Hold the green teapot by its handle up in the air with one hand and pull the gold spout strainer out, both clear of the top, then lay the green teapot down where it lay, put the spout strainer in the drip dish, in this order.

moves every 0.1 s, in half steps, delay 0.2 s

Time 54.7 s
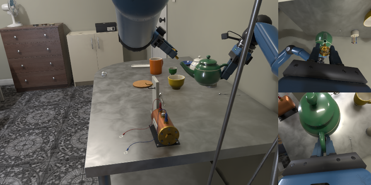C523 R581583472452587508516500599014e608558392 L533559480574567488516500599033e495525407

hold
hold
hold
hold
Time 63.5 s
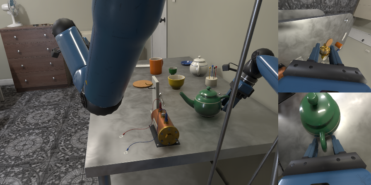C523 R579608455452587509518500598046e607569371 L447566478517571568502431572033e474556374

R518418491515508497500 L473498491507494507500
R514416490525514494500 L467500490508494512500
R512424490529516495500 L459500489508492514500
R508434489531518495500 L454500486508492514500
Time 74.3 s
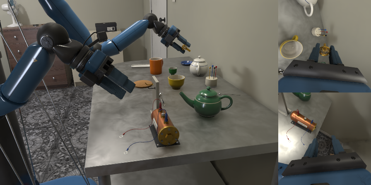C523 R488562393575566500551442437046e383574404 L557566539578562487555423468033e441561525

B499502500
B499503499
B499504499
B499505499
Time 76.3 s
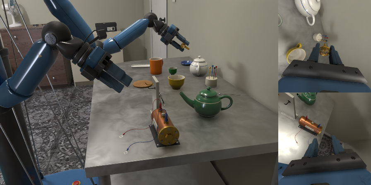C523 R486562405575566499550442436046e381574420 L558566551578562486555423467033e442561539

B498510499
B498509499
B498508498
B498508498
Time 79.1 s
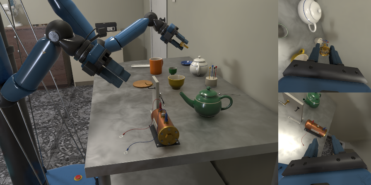C523 R484562415575566498549442435046e379574430 L558566559577562485554423466033e442561549

hold
hold
hold
hold
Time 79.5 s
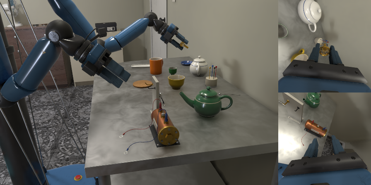C523 R484562415575566498549442435046e379574430 L558566559577562485554423466033e442561549

hold
hold
hold
hold
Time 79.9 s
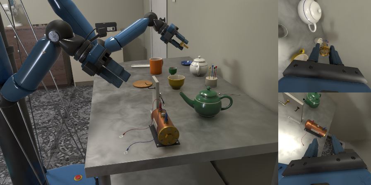C523 R484562415575566498549442435046e379574430 L558566559577562485554423466033e442561549

hold
hold
hold
hold
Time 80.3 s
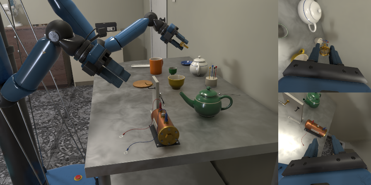C523 R484562415575566498549442435046e379574430 L558566559577562485554423466033e442561549

hold
hold
hold
hold
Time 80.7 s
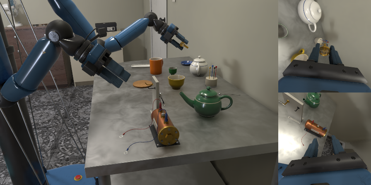C523 R484562415575566498549442435046e379574430 L558566559577562485554423466033e442561549

hold
hold
hold
hold
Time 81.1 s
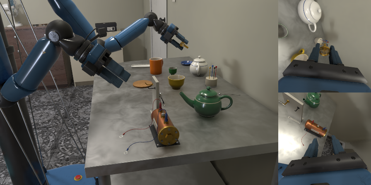C523 R484562415575566498549442435046e379574430 L558566559577562485554423466033e442561549

hold
hold
hold
hold
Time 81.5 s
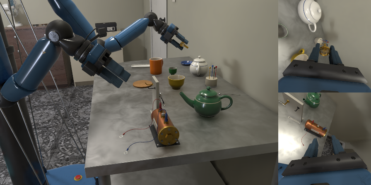C523 R484562415575566498549442435046e379574430 L558566559577562485554423466033e442561549

hold
hold
hold
hold
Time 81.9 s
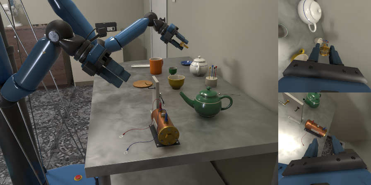C523 R484562415575566498549442435046e379574430 L558566559577562485554423466033e442561549

hold
hold
hold
hold
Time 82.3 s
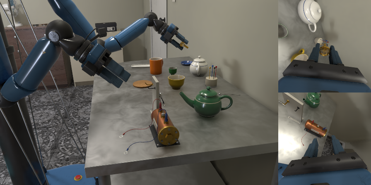C523 R484562415575566498549442435046e379574430 L558566559577562485554423466033e442561549

hold
hold
hold
hold
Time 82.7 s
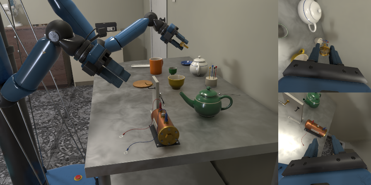C523 R484562415575566498549442435046e379574430 L558566559577562485554423466033e442561549

hold
hold
hold
hold
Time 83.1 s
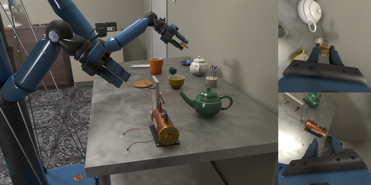C523 R484562415575566498549442435046e379574430 L558566559577562485554423466033e442561549

hold
hold
hold
hold
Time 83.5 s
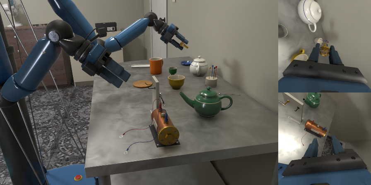C523 R484562415575566498549442435046e379574430 L558566559577562485554423466033e442561549

hold
hold
hold
hold
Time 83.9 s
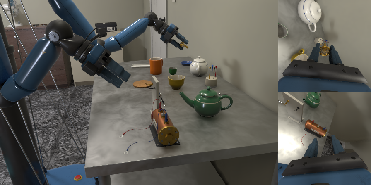C523 R484562415575566498549442435046e379574430 L558566559577562485554423466033e442561549

hold
hold
hold
hold
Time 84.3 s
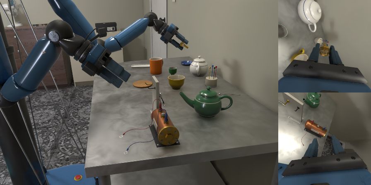C523 R484562415575566498549442435046e379574430 L558566559577562485554423466033e442561549

hold
hold
hold
hold
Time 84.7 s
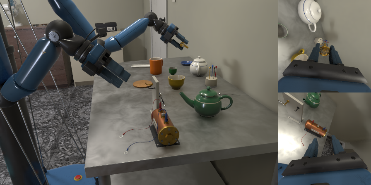C523 R484562415575566498549442435046e379574430 L558566559577562485554423466033e442561549

hold
hold
hold
hold
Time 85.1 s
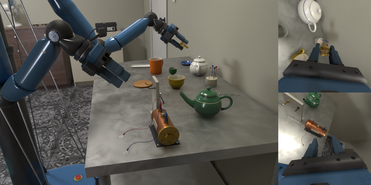C523 R484562415575566498549442435046e379574430 L558566559577562485554423466033e442561549

hold
hold
hold
hold
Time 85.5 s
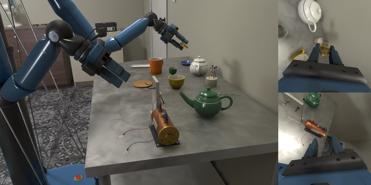C523 R484562415575566498549442435046e379574430 L558566559577562485554423466033e442561549

hold
B499501499
B497504497
B494507494
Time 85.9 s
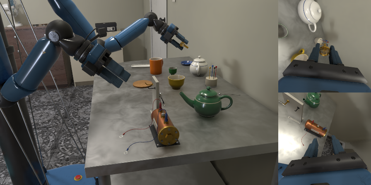C523 R484562415575566498549442435046e379574430 L558566559577562485554423466033e442561549

B491510492
B488512489
B486515487
B484518485
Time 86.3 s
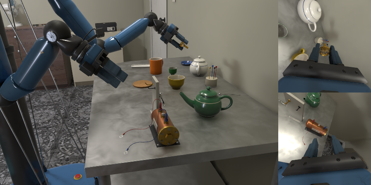C523 R481563416575566497548442434046e375574435 L558566559577562483554423465033e441561552

B482521482
B480523480
B478525478
B475528476
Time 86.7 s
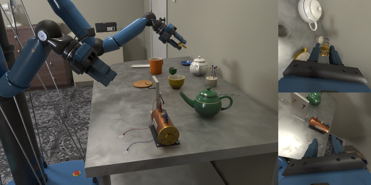C523 R471562420575566493544442431046e366574445 L555566559576562479552423462033e438561558

B473530475
B472532473
B471534471
B469535470
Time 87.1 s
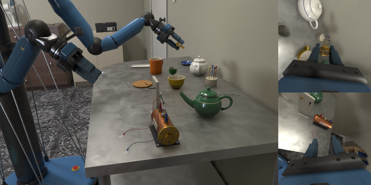C523 R457562428574566487539442428046e354574461 L552566560574562474549423458033e435561568

B468537469
B467538467
B466540466
B465540466
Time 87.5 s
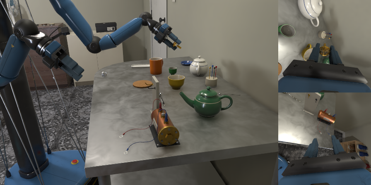C523 R441562438573566480532442425046e341574481 L548566561571562467545423454033e432561580

B465541465
B465541465
B464542465
B464542465
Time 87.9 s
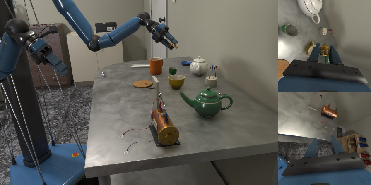C523 R424562452570566473524442422046e330574505 L543566562567561459539423449033e430561594

B464542465
B464541465
B465540465
B466540466
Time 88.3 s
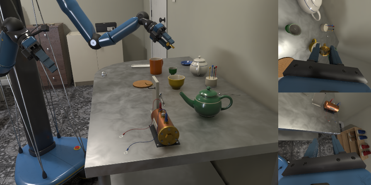C523 R409562468567566465515442420046e320574531 L539566564563562452534423445033e430561608

B466539467
B467538468
B469536469
B470535470
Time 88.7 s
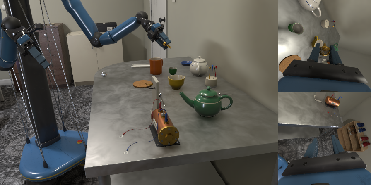C523 R395562484563566458507442419046e314574556 L535566566557562446528423442033e431561621

B471533472
B473531474
B475529475
B476527477
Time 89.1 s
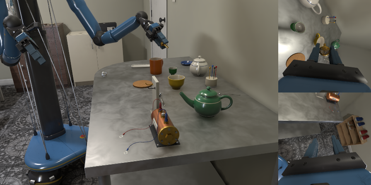C523 R385562499559566453499442418046e311574577 L532566569552562441522423440033e433561632

B478524479
B480522481
B483519483
B485517486
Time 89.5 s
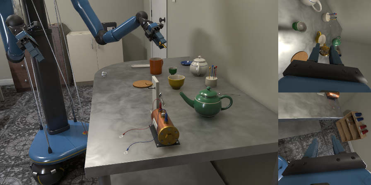C523 R378562512555566449494442419046e310574594 L530566571548561437518423439033e436561640

B488514488
B490511490
B492508493
B495506496
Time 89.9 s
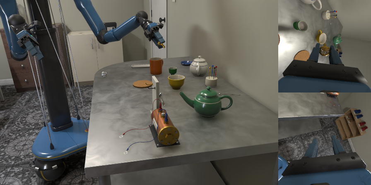C523 R375562519553566446490442419046e310574603 L528566572545561435516423438033e437561645

B498503498
hold
hold
hold
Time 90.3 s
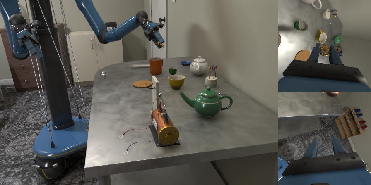C523 R374562522552566446489442419046e310574606 L528566573544561435515423438033e438561646

hold
hold
hold
hold
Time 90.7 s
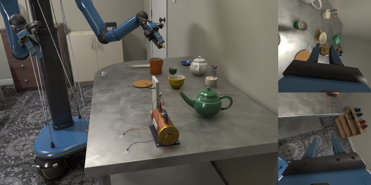C523 R374562521552566446489442419046e310574606 L528566572544562435515423438033e438561646

hold
hold
hold
hold
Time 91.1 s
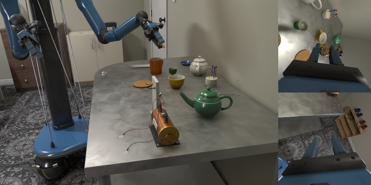C523 R374562521552566446489442419046e310574606 L528566572544562435515423438033e438561646

hold
hold
hold
hold
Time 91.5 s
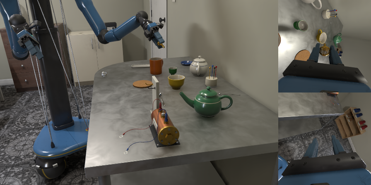C523 R374562521552566446489442419046e310574606 L528566572544562435515423438033e438561646

hold
hold
hold
hold
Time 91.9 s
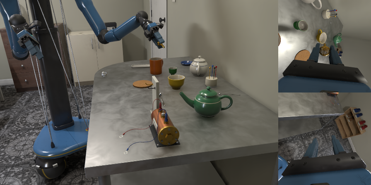C523 R374562521552566446489442419046e310574606 L528566572544562435515423438033e438561646

hold
hold
hold
hold
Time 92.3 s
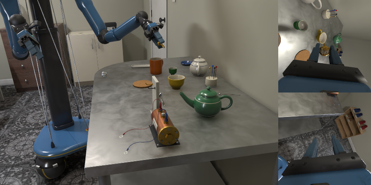C523 R374562521552566446489442419046e310574606 L528566572544562435515423438033e438561646

hold
hold
hold
hold
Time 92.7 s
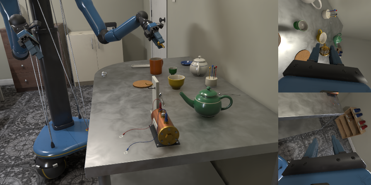C523 R374562521552566446489442419046e310574606 L528566572544562435515423438033e438561646

hold
hold
hold
hold
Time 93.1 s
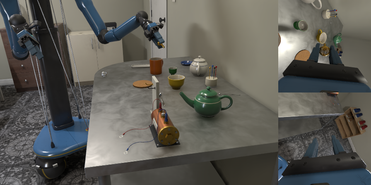C523 R374562521552566446489442419046e310574606 L528566572544562435515423438033e438561646

hold
hold
hold
hold
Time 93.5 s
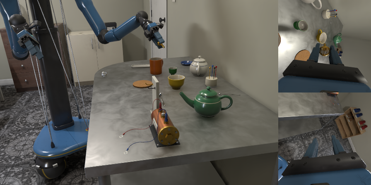C523 R374562521552566446489442419046e310574606 L528566572544562435515423438033e438561646

hold
hold
hold
hold
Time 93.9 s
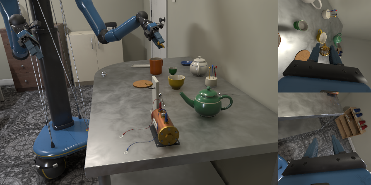C523 R374562521552566446489442419046e310574606 L528566572544562435515423438033e438561646

hold
hold
hold
hold
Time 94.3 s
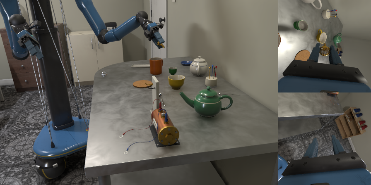C523 R374562521552566446489442419046e310574606 L528566572544562435515423438033e438561646

hold
hold
hold
hold
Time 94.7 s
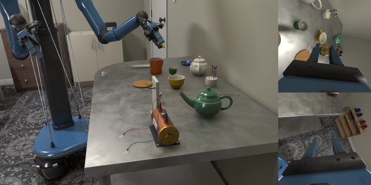C523 R374562521552566446489442419046e310574606 L528566572544562435515423438033e438561646

hold
hold
hold
hold
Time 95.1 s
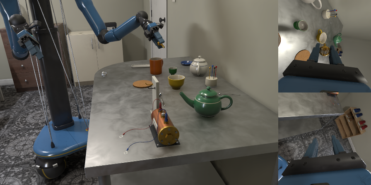C523 R374562521552566446489442419046e310574606 L528566572544562435515423438033e438561646

hold
hold
hold
hold
